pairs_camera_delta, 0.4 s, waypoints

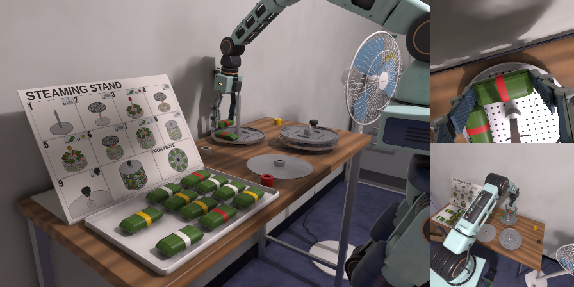R 31 -87 1285, -11 91 40, 64 -24 73, 89. Base. Camera 379, 1 -95 -31

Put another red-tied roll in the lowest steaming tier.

position x=+1 y=+7 z=+3 rotation rx=+0.1 ry=+0.0 rz=+0.1 grip=-5 | base forward=+0 left=+1 turn_left=+0.0
